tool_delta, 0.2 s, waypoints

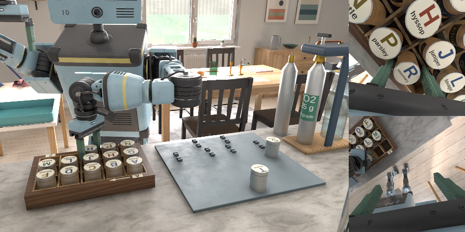R -495 115 895, 0 100 0, -100 0 3, 110. L -271 444 838, 0 100 0, -45 0 -89, 58. Base. Camera 505, 0 35 94, 100 -1 0

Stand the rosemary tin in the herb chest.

R500500500 L500500500500500500502 B500500500
